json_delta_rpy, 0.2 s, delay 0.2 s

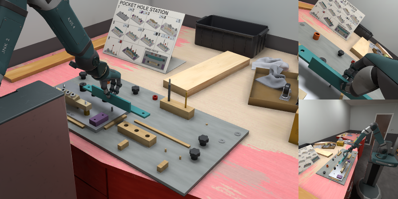R 146 -523 119, 12 -7 -99, -2 -100 7, 3, tips 15 40 124, 24 57 125, 7 57 126. Base. Camera -711 292 779, 55 -67 -50, -77 -64 1

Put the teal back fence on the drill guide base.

{"arm": {"grip": 0.00}, "base": {"forward": 21.3, "left": 0.0, "turn_left": 0.1}}
